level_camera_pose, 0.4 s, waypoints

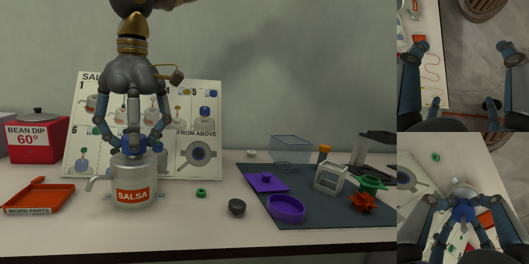R -134 154 434, 0 100 0, -96 0 -29, 47, tips 0 -32 179, 33 1 178, 0 35 178, -33 1 179. L -344 -23 79, -1 100 9, 79 6 -61, 195, tips 0 110 179, 110 0 179, 0 -110 179, -110 0 179. Base. Camera 1062, 2 28 96, 100 -7 0
R467538359500600500404500471047t500500500i500500500m500500500r500500500 L414494270499600509579506439195t500500500i500500500m500500500r500500500 B500500500

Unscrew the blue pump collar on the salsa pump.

R466538359500600500451500413032t500531482i459499474m500456473r544501472
